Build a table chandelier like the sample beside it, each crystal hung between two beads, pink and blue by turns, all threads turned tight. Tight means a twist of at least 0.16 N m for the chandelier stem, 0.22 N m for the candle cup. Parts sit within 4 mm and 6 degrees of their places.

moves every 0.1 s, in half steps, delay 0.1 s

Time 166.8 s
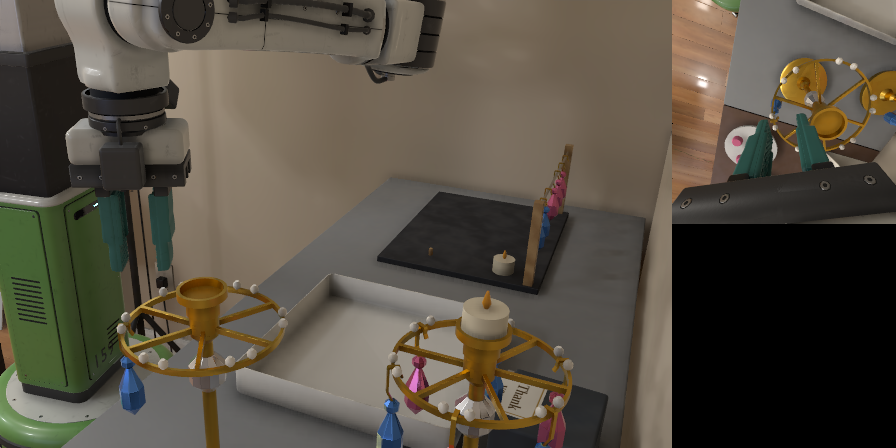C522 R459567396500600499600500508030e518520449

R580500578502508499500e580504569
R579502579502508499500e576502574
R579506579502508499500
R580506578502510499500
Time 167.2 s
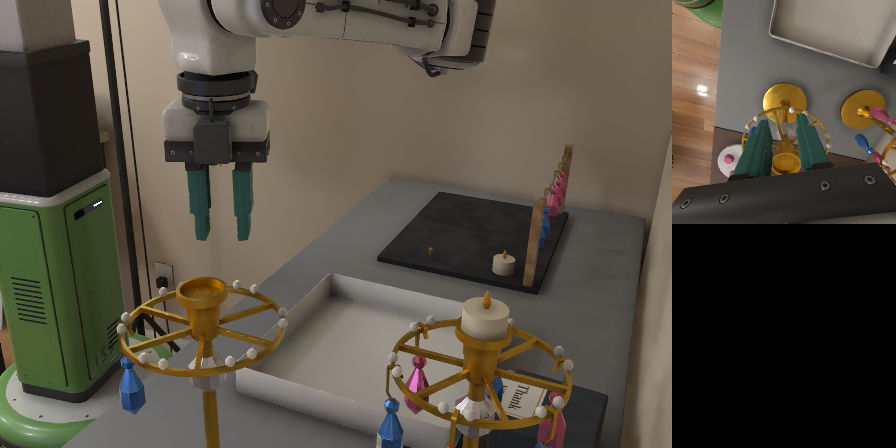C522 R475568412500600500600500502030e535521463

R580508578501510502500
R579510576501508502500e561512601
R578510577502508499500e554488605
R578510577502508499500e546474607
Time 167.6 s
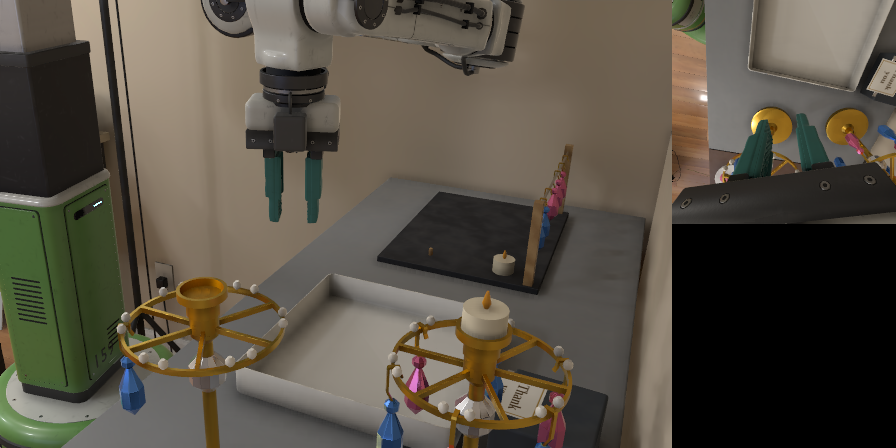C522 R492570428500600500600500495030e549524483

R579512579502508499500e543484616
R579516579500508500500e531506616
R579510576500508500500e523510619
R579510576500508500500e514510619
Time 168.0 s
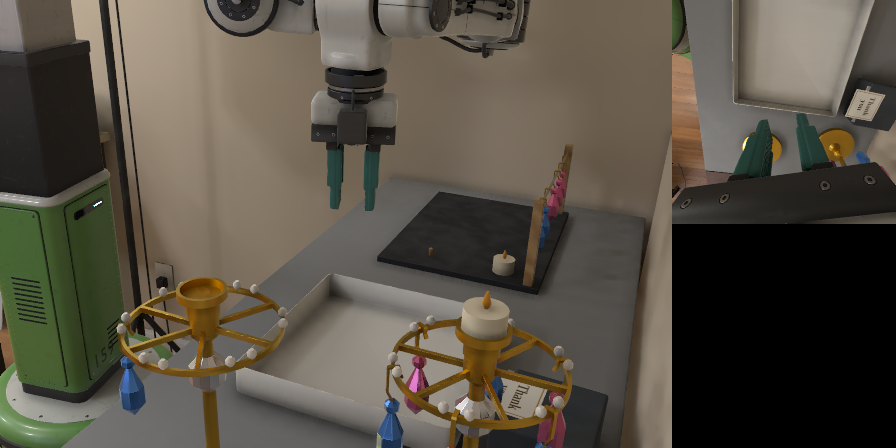C522 R509572445500600500599500489030e558522508

R578514577502508499500e507510619
R578512577502508499500e499510621
R578512577500508500500e489508620
R578514577500508500500e481510615
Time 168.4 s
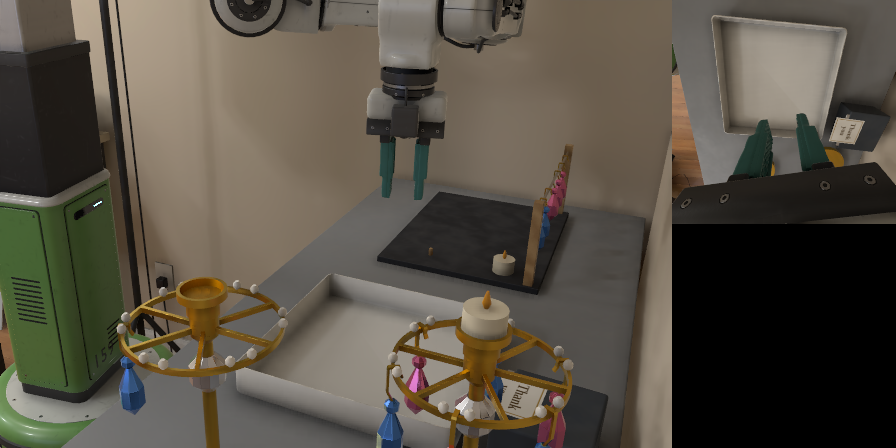C522 R525575461500600500599500483030e559524533

R579512576502508499500e476506606
R579510576502508499500e472502602
R579512579500508500500e465504599
R579512579500508500500e463504587
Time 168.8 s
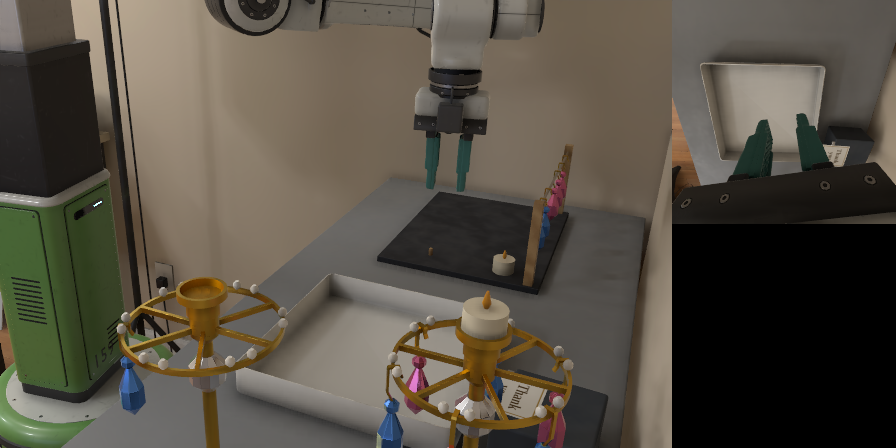C522 R542578478500600500597500477030e554525557

R578512577502508499500e461516580
R578512577502508499500e462518566
R578512577500508500500
R579512576499508498500
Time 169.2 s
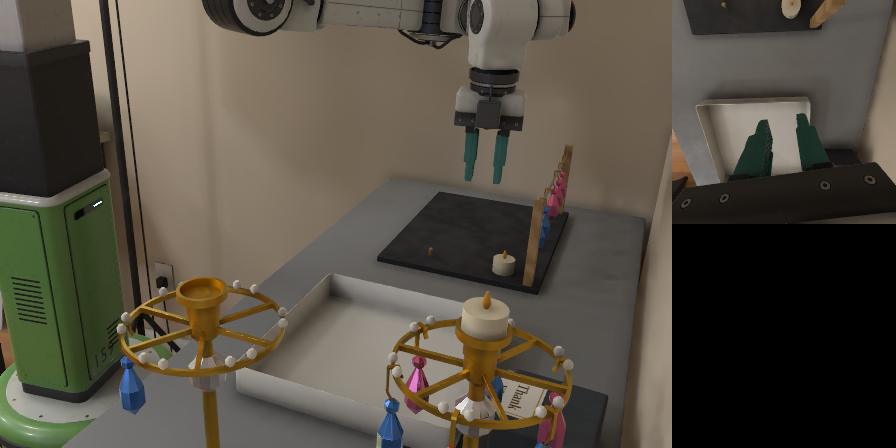C522 R559580495500600500596500472030e546528574

R579512576499508498500
R578512577502508499500
R578512577502508499500e478494529
R578514577500510500500e480494525
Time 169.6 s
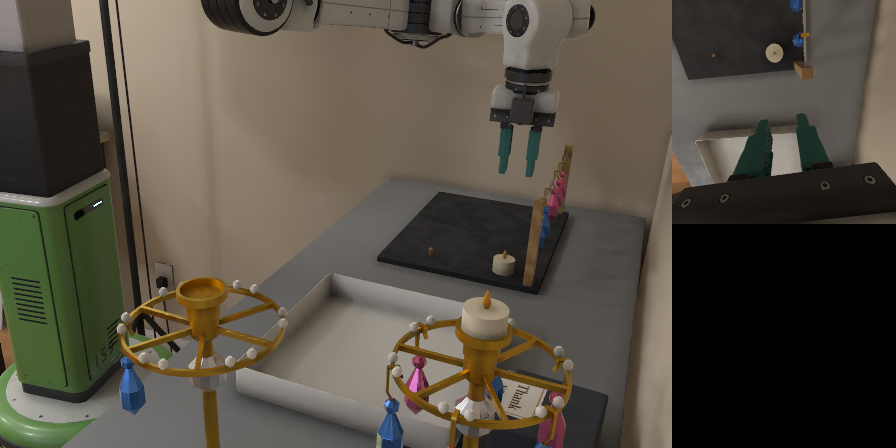C522 R575583511500600500594500466030e539530584

R578514577499510498500e485496518
R565534564499508498500
R542566540502508499500
R520572518502506499500
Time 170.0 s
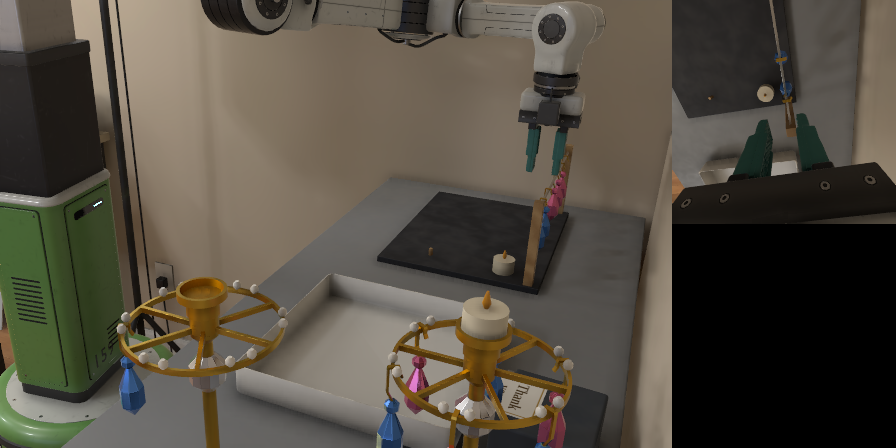C522 R591591526499600500591500459030e535532588

R506540506
hold
hold
hold
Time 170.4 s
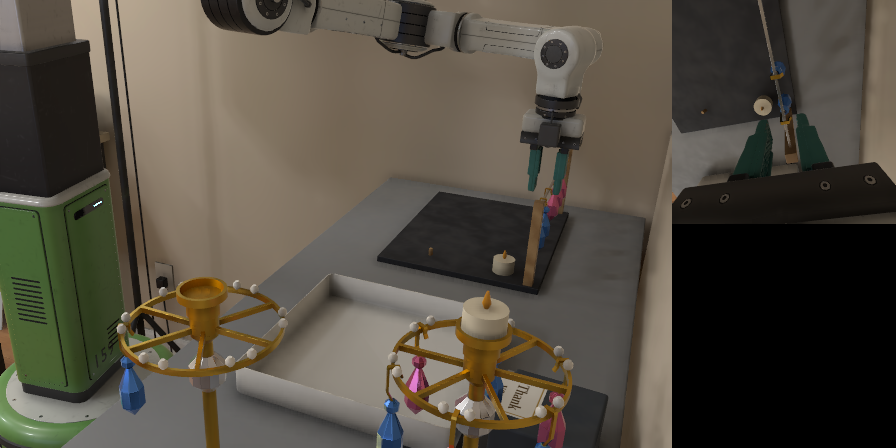C522 R592597527500600500591500458030e535535587

hold
R499508498
R501516497
R500522496
R499520498
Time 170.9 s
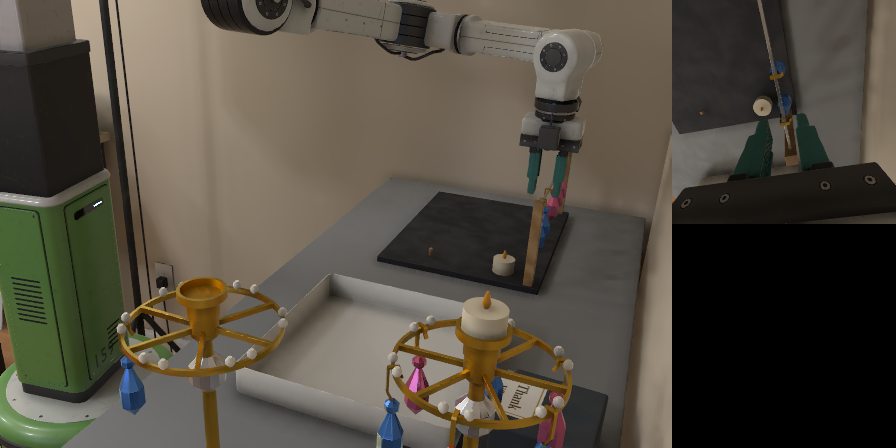C522 R592598527500600500591500458030e535536587

R499512498
hold
hold
R500498500499500498494
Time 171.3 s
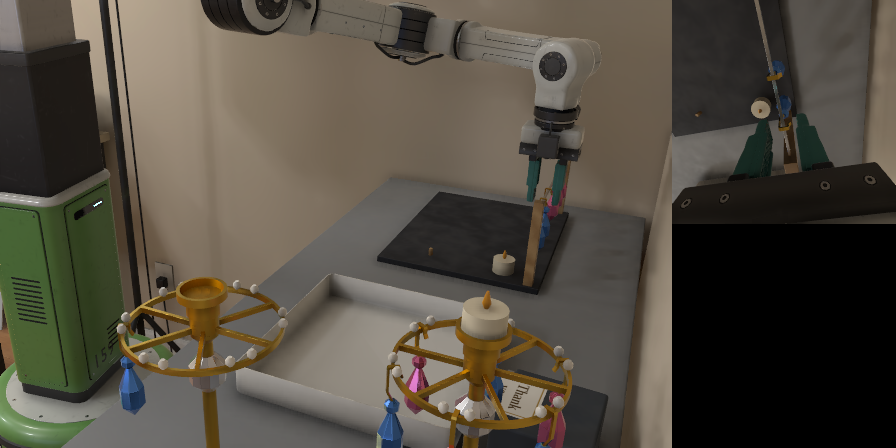C522 R591601527500600500591500458030e535538587

hold
hold
R500500500500500500494
R500500500500500500494
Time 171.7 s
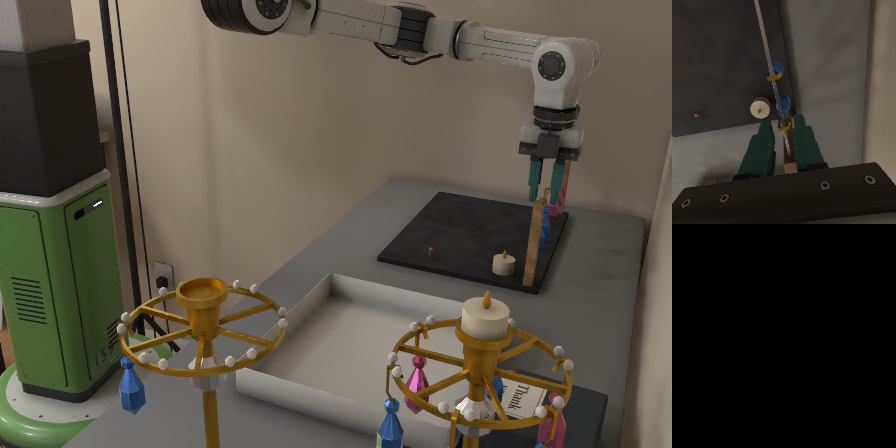C522 R592601527501600500591499458024e535538587

R500500500500500500494
R500500500500500500494
R498498501501500502494
R498498501501500502496
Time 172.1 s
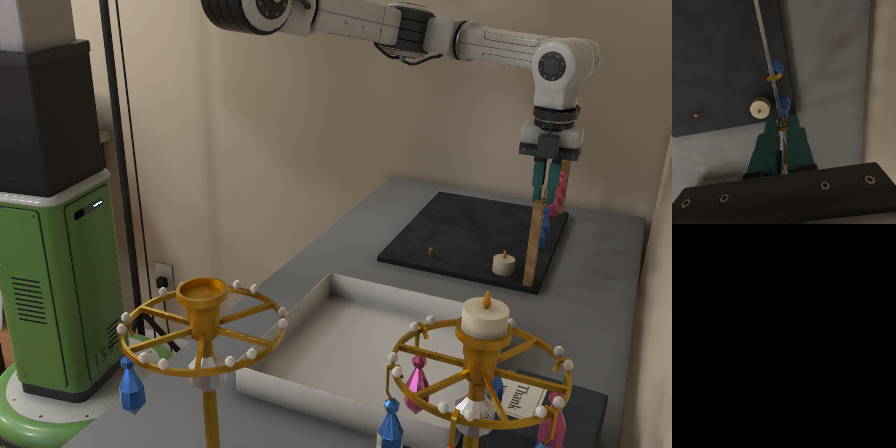C522 R592601527501600500591499458012e535538587

R499500498500500500500
R499498498499500498496
R500492500
R500484500e502484503
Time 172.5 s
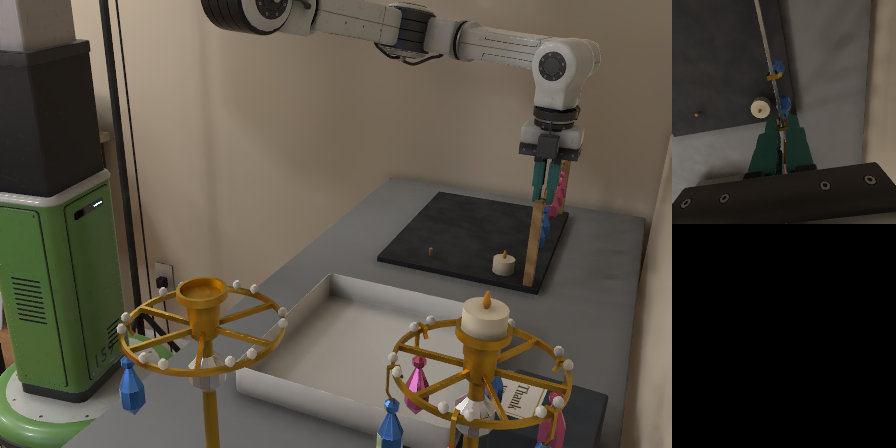C522 R591601526501600500591499458011e535538587

R500480500
R500482500
R500490500
R500496500
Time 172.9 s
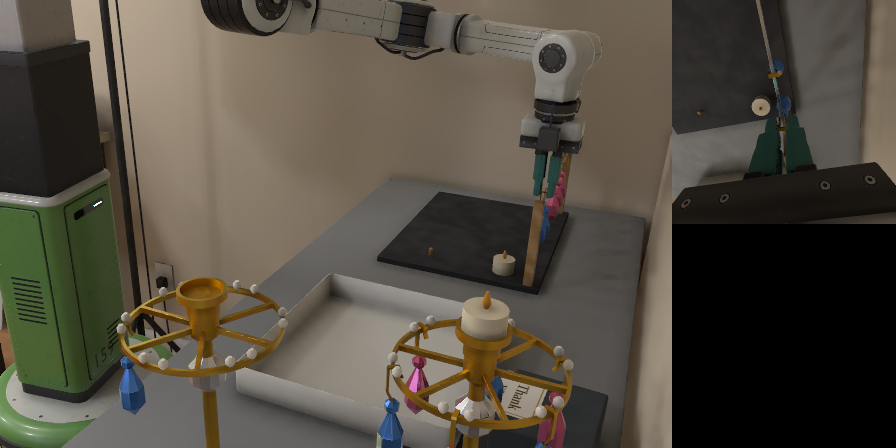C522 R591598526501600500591499458011e535535587

hold
hold
R475490512501500502500
R450480518501498502500
R436474493500486500500
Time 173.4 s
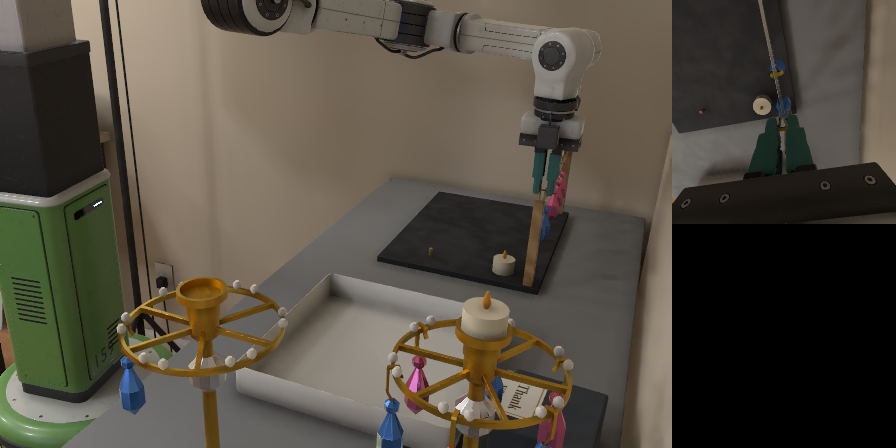C522 R590597527500600500591500458011e534535588

R433476456500474500500
R437482428500466500500e516500484
R443488415499462503500e531504466
R448492410499460503500e538508454
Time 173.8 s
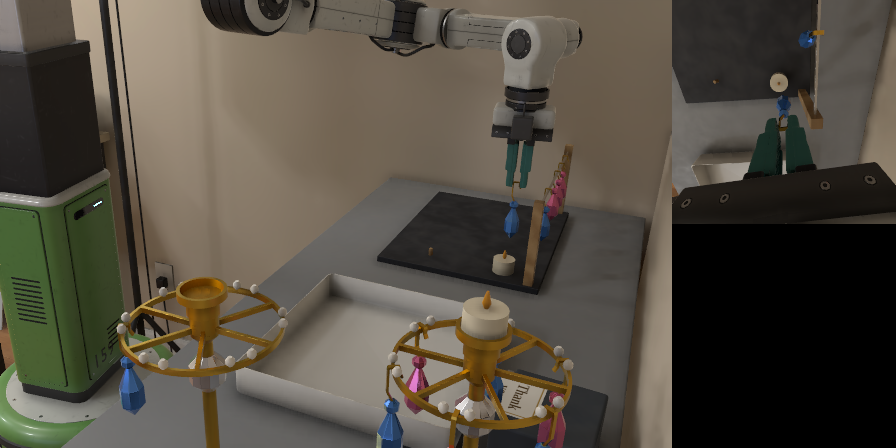C522 R576592520501600500596499474011e532534590

R447492408498460501500
R448490410500460500500
R449492409500460500500
R449492409500458500500e542512429
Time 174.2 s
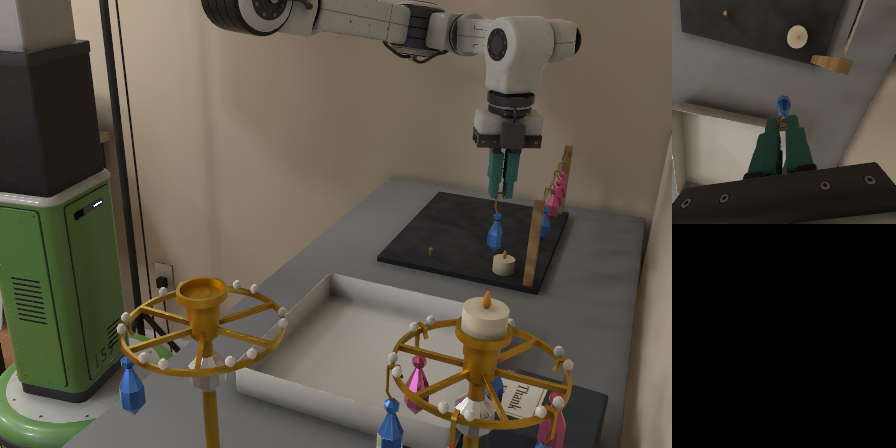C522 R565590501500600500600500502011e540537580

R448492410498458501500e540508426
R448492410498460501500
R448492410500460500500
R448490410500460500500
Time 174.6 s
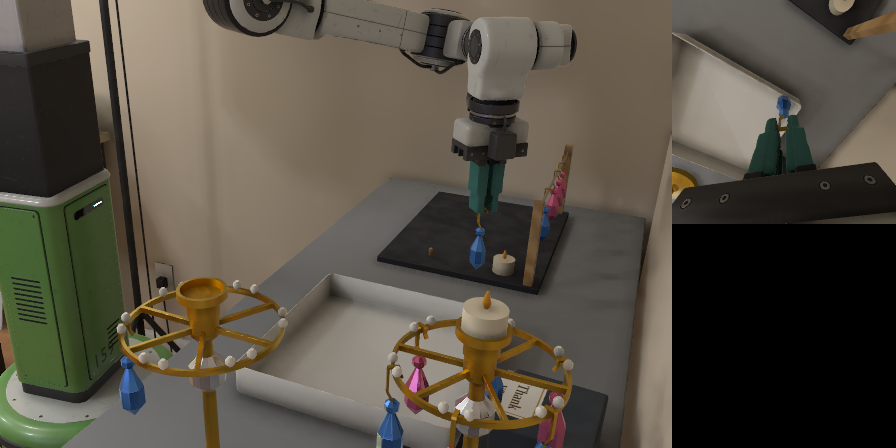C522 R555589482500600500595500531011e549539564

R449490412500460500500e529500407
R449492412498460501500e528474405
R448492410498460501500e524472403
R448492410500460500500e516490400
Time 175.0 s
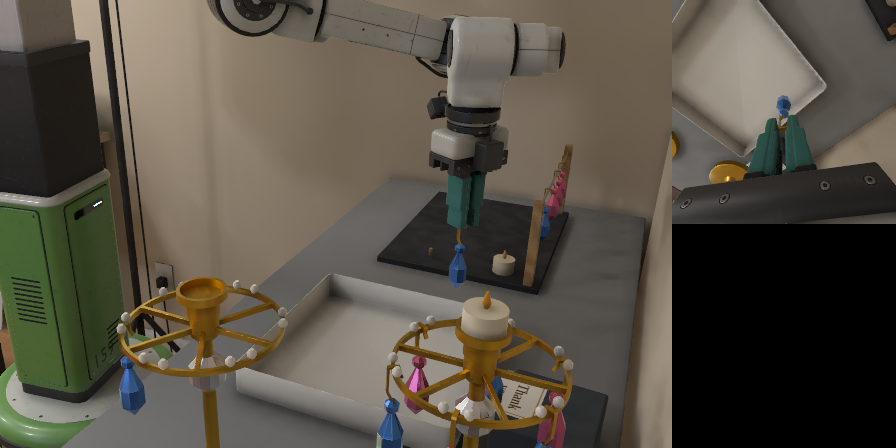C522 R544587463500600500582500557011e556538544

R448492410500460500500e507502396
R449490409498460501500e500502396
R450492411498458501500e493502397
R449492412500460500500e488502400
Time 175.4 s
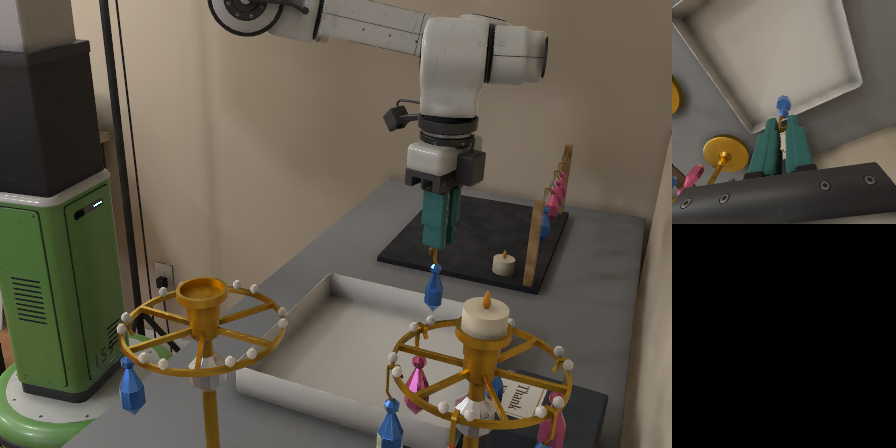C522 R533585444500600500562500578011e558537522

R448490410499460498500e482498397
R448492410499460498500e476496400
R448492410498460501500e470494402
R449490412498460501500
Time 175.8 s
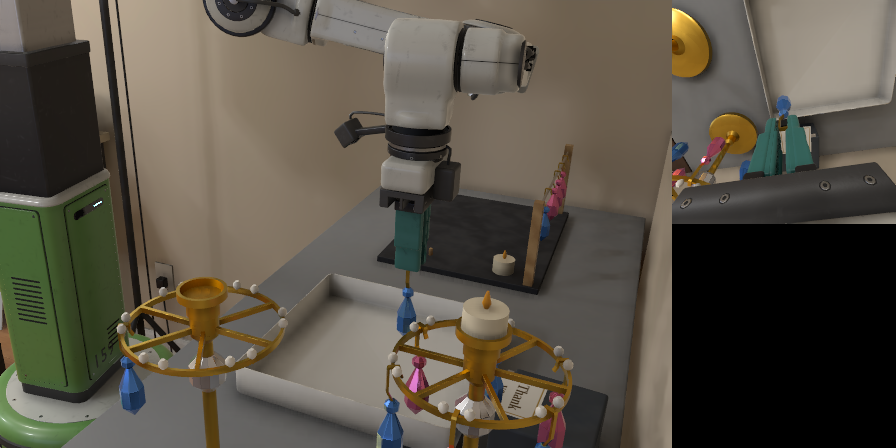C522 R522584425500600500536500593011e554536500

R449492412500460500500
R448492410499460498500
R448492410497460499500
R449490412497460499500e447484417
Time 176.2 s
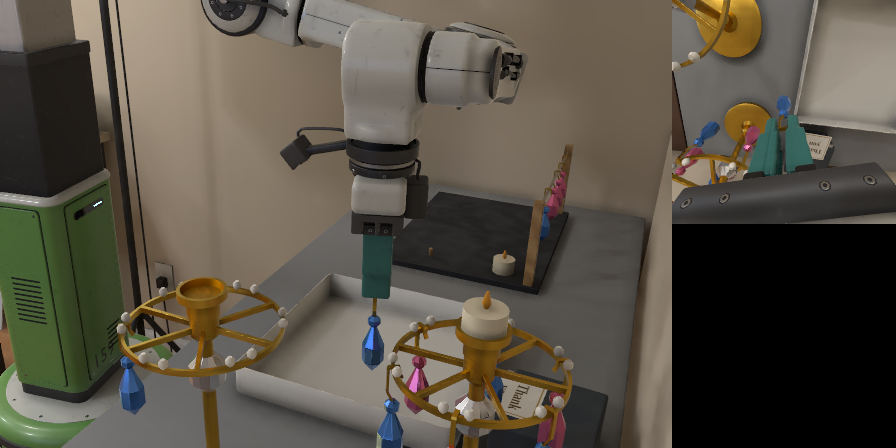C522 R511582406500600501508499600011e545535480

R450490411498460501500e441482419
R448490410500460500500e433482421
R448494410500460500500e427480422
R448492410497462499500
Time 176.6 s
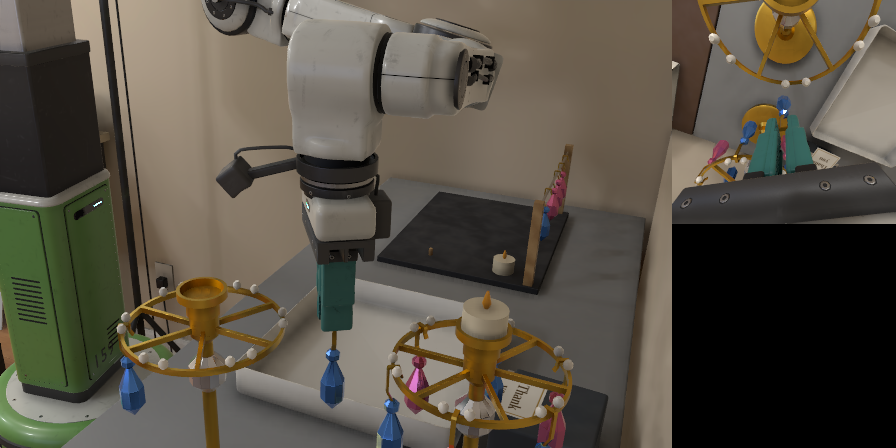C522 R500580387500600500478499598011e533532462

R449490416497462499500
R448492447497460499500
R451496480499462498500
R470498497500476500500
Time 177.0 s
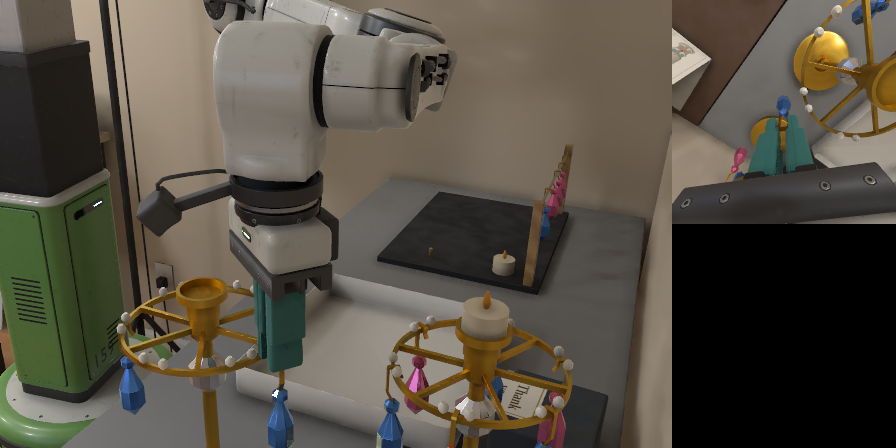C522 R489579371500600500451500587011e517528449

R488498500
hold
hold
R495500507
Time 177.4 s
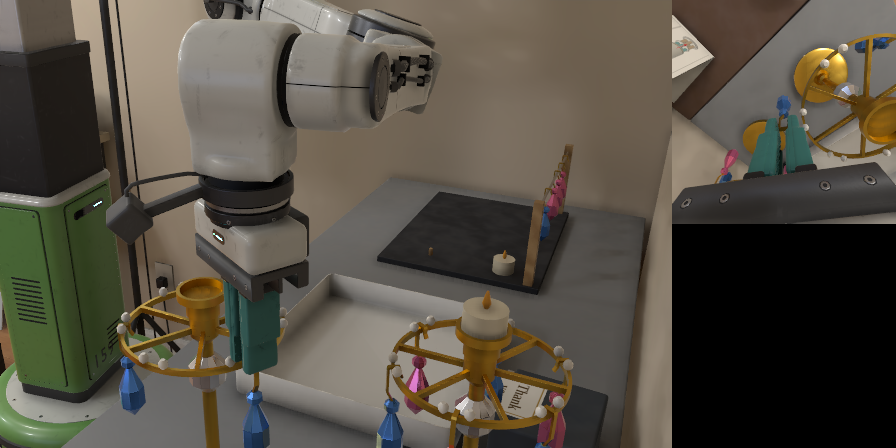C522 R485579371500600500442500582011e515529447

R492500514
R489498518
R489498518
R488500516
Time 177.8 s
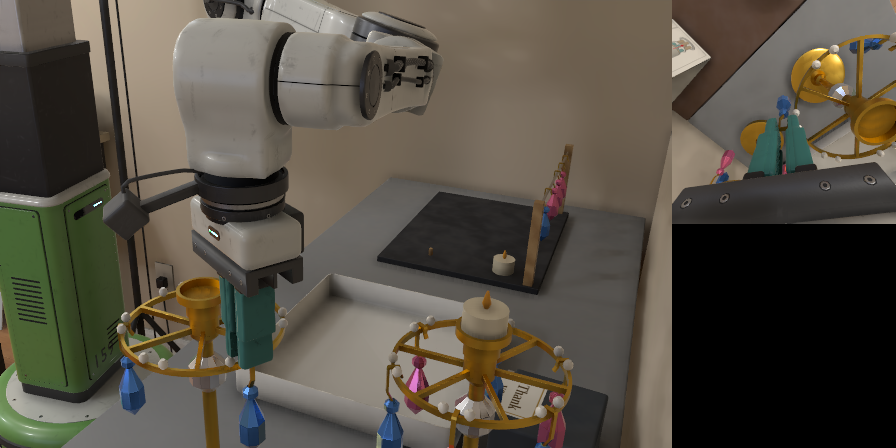C522 R484579373500600500442500582011e516530448

R490502515
R494508510
R498516504
R498520501
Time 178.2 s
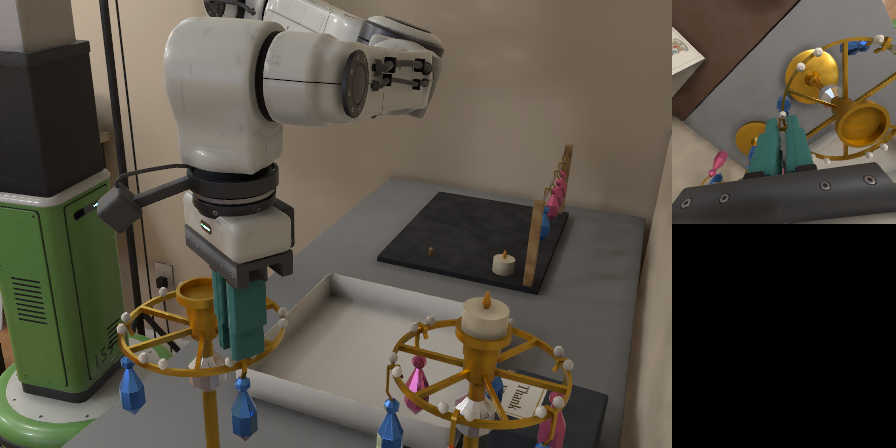C522 R482579376500600500442500582011e518531450

R498518501e501504502
R500510500
hold
hold
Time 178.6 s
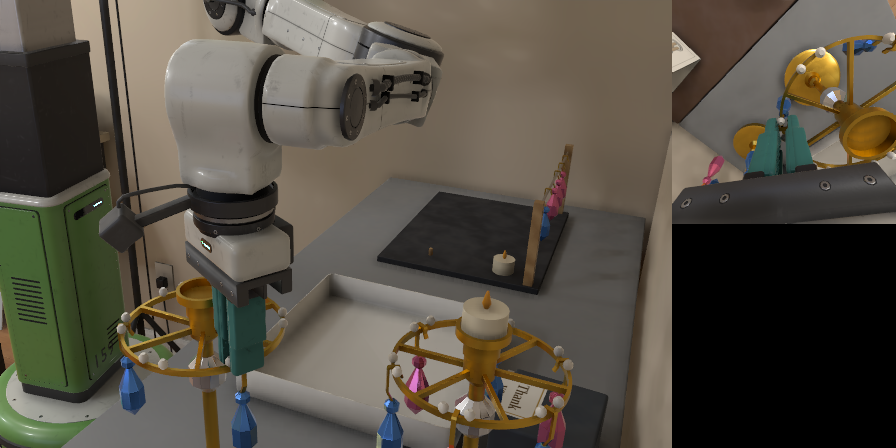C522 R482583376500600500442500582011e518532450

hold
R500500500500500500515
hold
hold
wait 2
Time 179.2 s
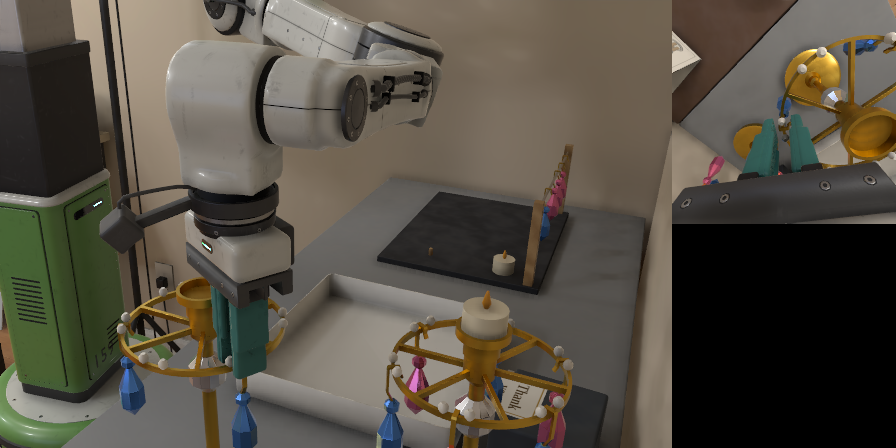C522 R482583376500600500442500582022e518532450

hold
R498480501
R498448501
R507428512500498500504
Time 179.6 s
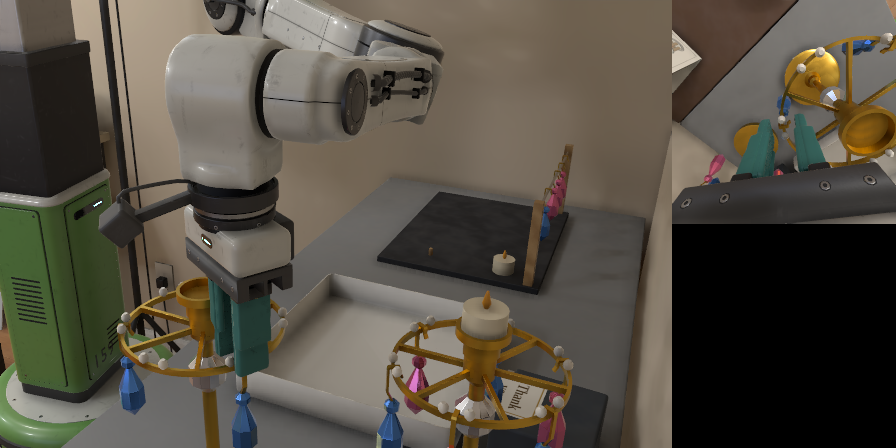C522 R482580376500600500442500582026e518532450

R521432532
R539454556500496500500e555486539
R553482578500494500500e576502562
R562502591500492500500e586502580
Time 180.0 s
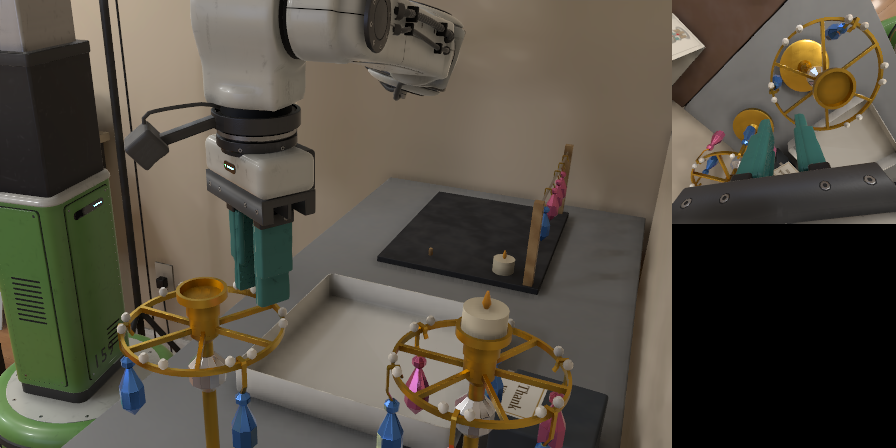C522 R487568384500600500440500580028e524527454

R565510596500492500500e584498588
R565508596500492500500e577498592
R564510597503492501500e569492594
R564510597503492501500e562494598
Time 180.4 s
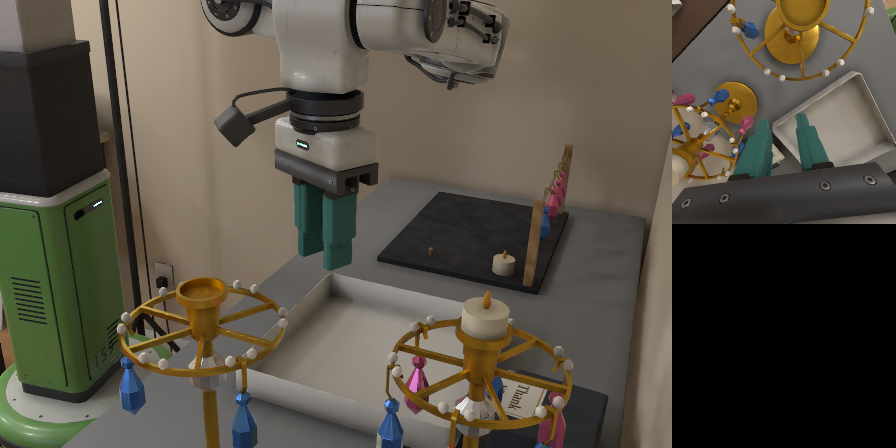C522 R501570404500600499436501577030e541527471

R565510596503492501500e554500600
R565512596501494502500
R564508594500494500500
R564508594502492499500e533506608
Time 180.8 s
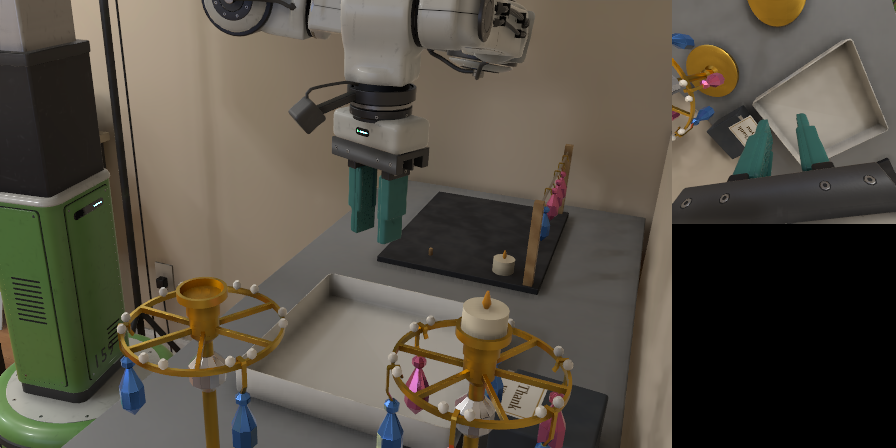C522 R514572424500600499432501574030e553527493

R564510594502492499500e529482617
R565508596501492502500e520476618
R563508595501494502500e511490618
R563510595502492499500
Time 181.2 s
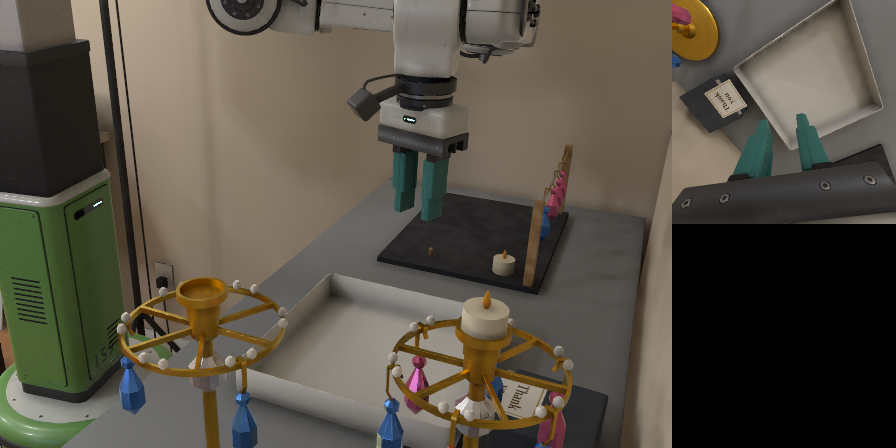C522 R528574445500600499428500569030e559525518

R564508594502492499500
R564508594500492500500
R564508594500494500500e479508614
R564508594500494500500e473498608
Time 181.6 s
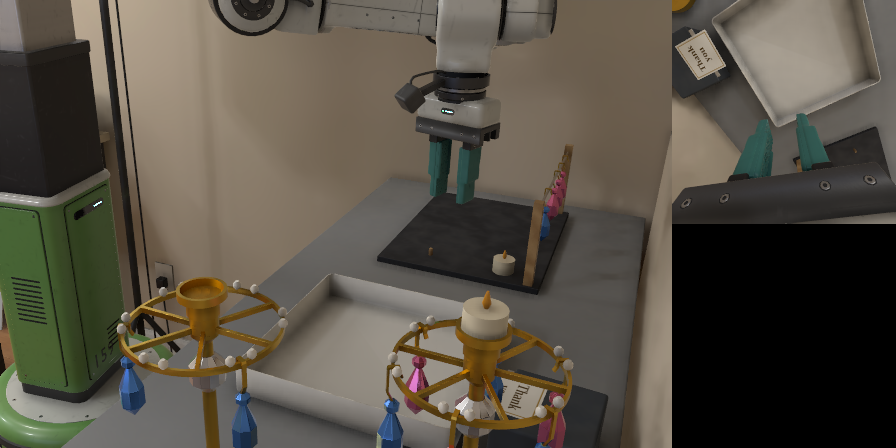C522 R543576467500600499424501565030e556528548

R564510594500492500500
R564510594502492499500
R563508595502492499500
R563508595500492500500e455502582
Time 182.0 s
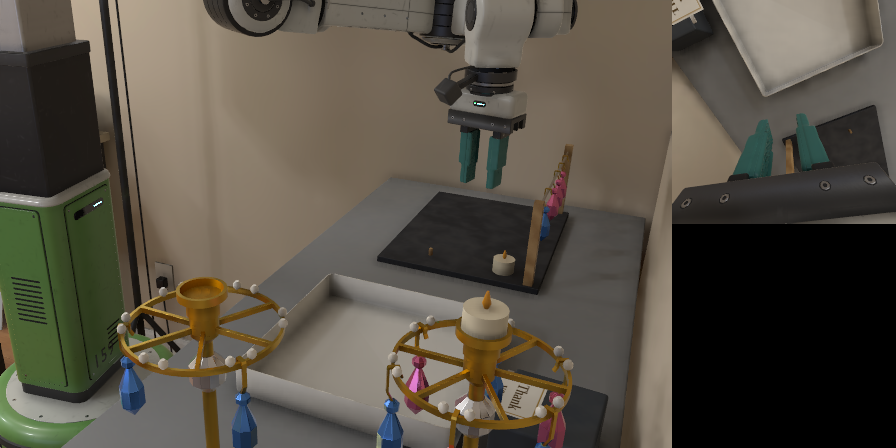C522 R555578485500600500421501562030e551529565

R564508594500492500500e456496575
R564508594502494499500e458494564
R564510594502494499500e459502556
R564508594500492500500e460498551
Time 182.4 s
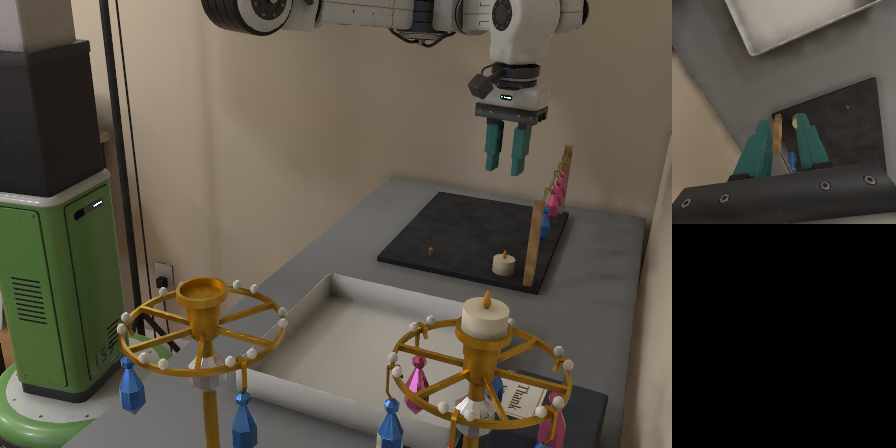C522 R569580505500600500418500558030e541529581

R564508594500492500500e462506543
R564508594500492500500e468514533
R563508593500492500500
R563508595502492499500
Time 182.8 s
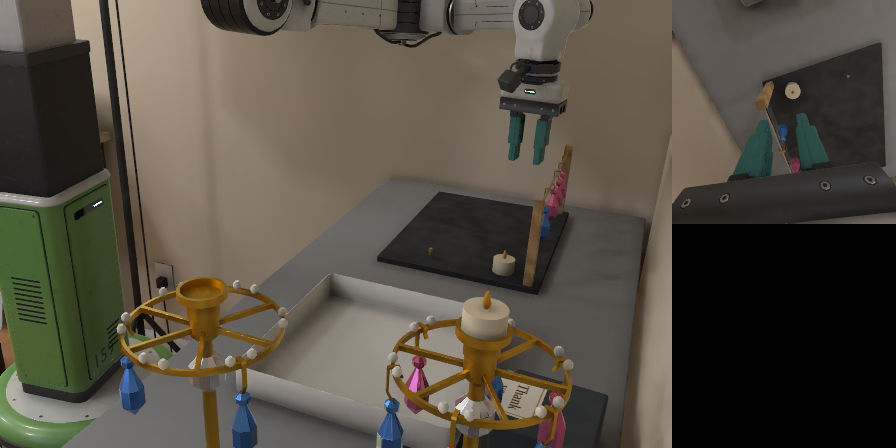C522 R582582525500600499415500553030e533530590

R563508595502494499500
R564510594502494499500e490496511
R563510593500492500500e493488508
R564508594499492498500
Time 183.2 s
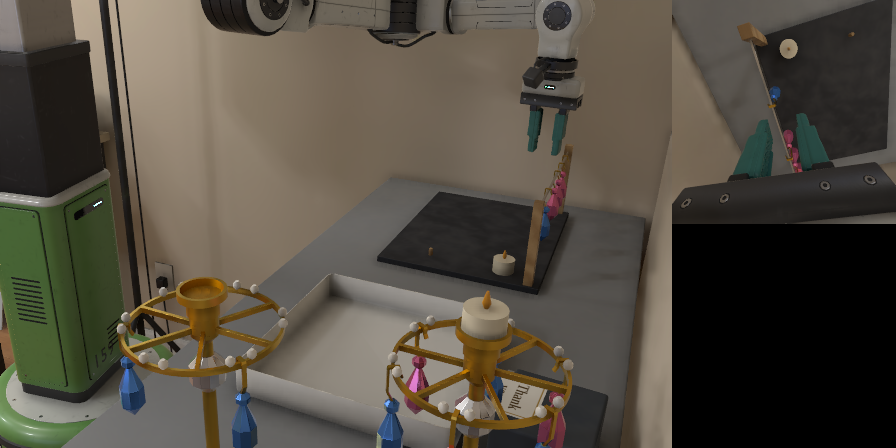C522 R596584545499600500412500548030e530531594

R564510594501492497500
R554532577502492499500
R535566552502494499500
R517570525502496499500
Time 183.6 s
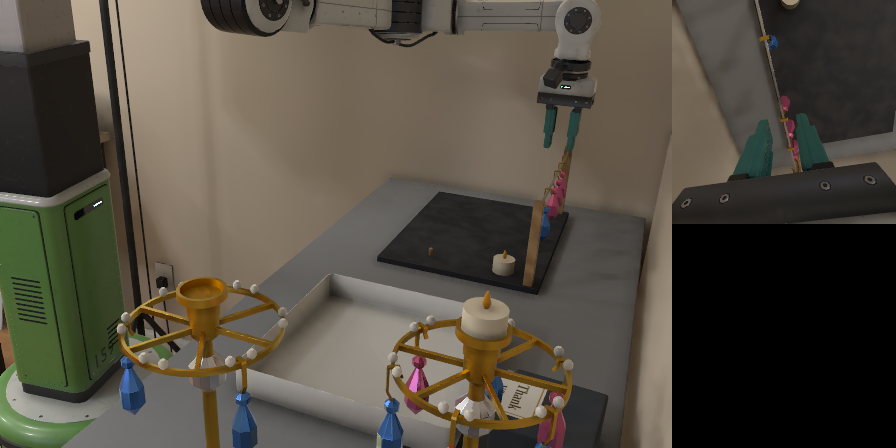C522 R608589563499600500410500543030e530531593

R506540506e501514495
hold
hold
hold
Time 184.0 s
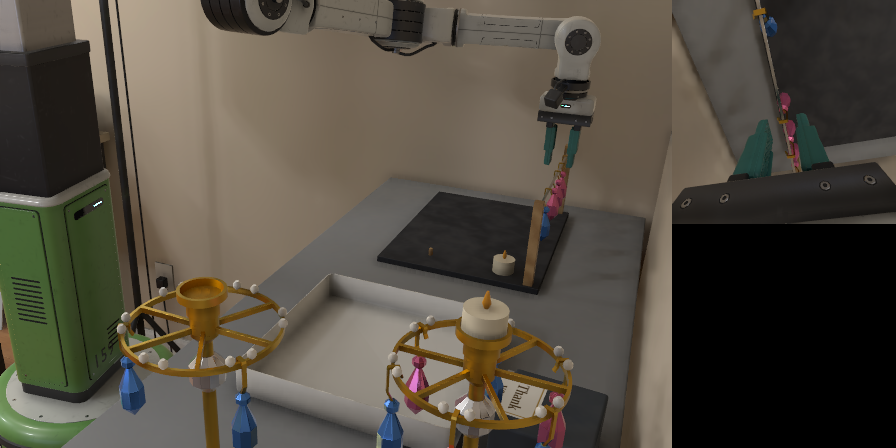C522 R609597565500600500409500542030e531535592

hold
hold
hold
R499498498
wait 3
R500508500
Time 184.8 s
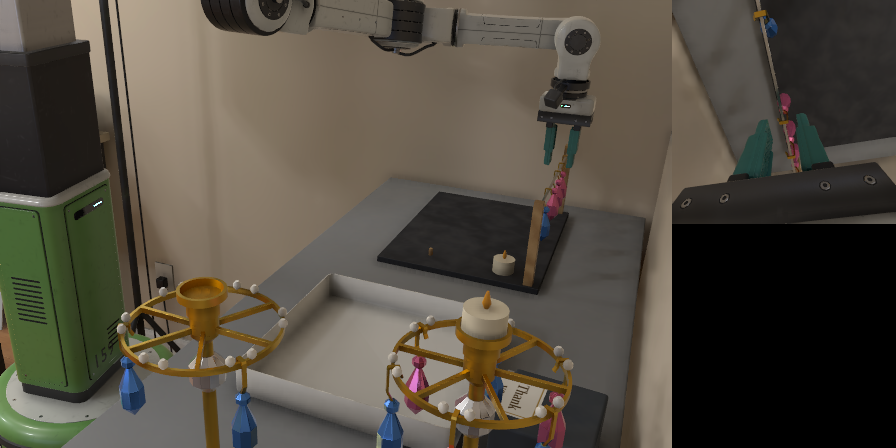C522 R609597565500600500409500542030e531535592

R500516500
R500522500
R503520501500498500500
R501512502
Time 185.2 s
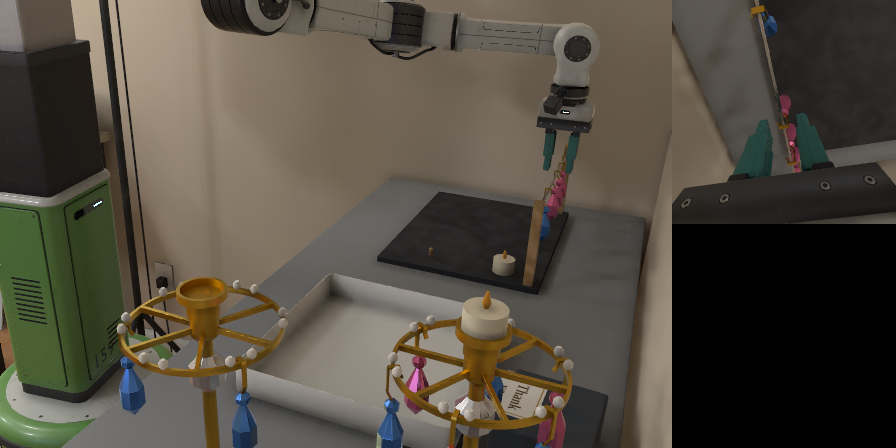C522 R609600565500600500409500542030e531536591

R500504500
hold
R500500500500500500494
hold
hold
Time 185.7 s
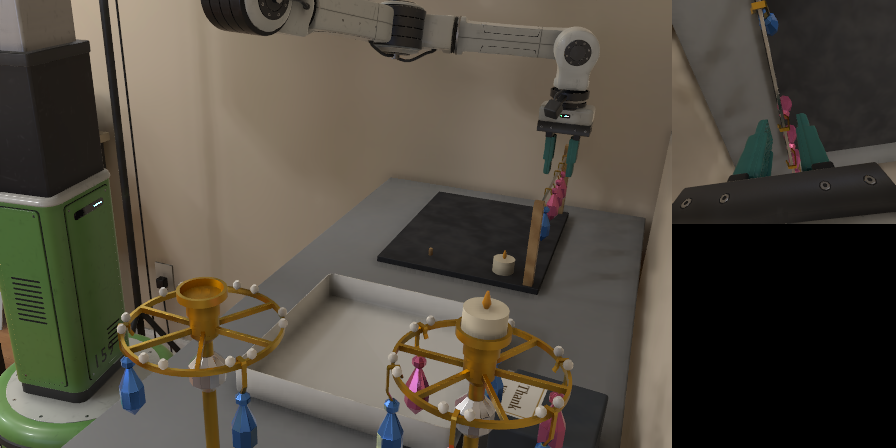C522 R609601565500600500409500541030e531537591

hold
R500498500500500500494
hold
R499498498500500500494
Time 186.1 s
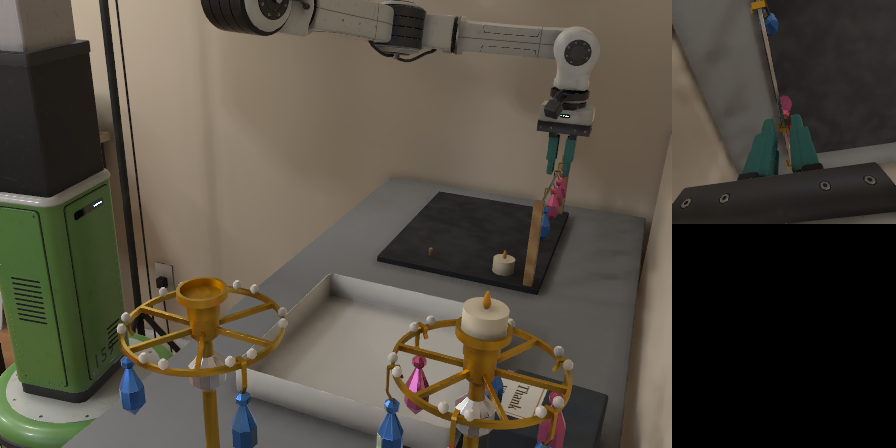C522 R609601565500600500409500541018e531537591

hold
R498500501500500500496
hold
R500498500500500500496
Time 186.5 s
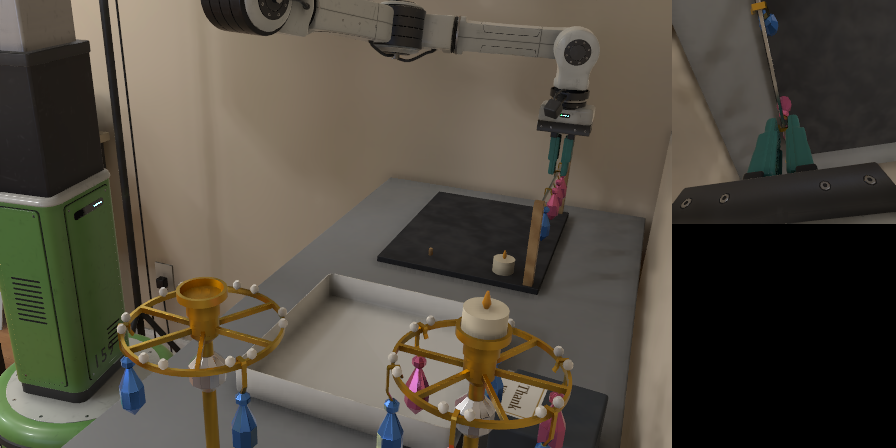C522 R609601565500600500409500541011e531537591

R500492500
R500484500
R500480500
R500482500
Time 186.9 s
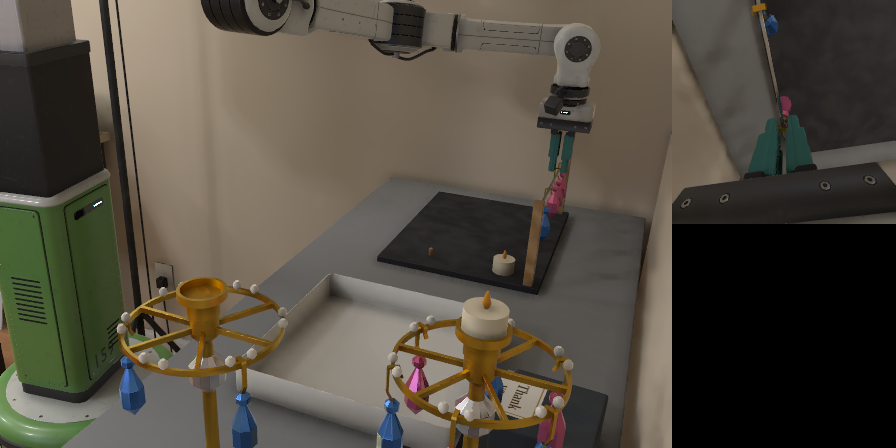C522 R609599565500600500409500541011e531537591

R500488500
hold
hold
hold
R476490510
